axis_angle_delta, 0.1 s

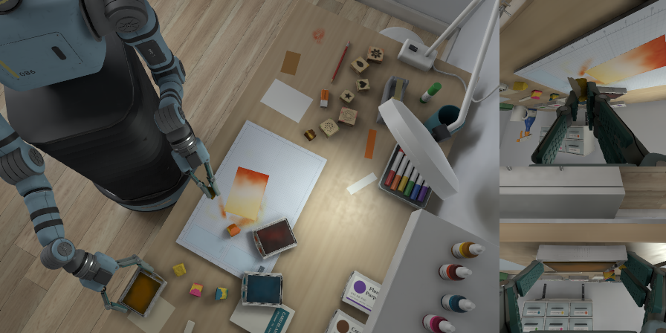R 607 10 21, 54 54 -64, -70 71 0, 110. L 414 277 87, 72 19 -67, -25 97 1, 11. Camera 664 313 1087, -27 8 -96, 29 96 0

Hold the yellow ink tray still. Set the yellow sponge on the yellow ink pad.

right position: 0.0 0.0 -0.1; rotation: -0.99 0.06 -0.11 0.1; gripper: 10.0
left position: 1.9 -2.5 0.0; rotation: -0.05 0.01 -1.00 10.5; gripper: 1.1
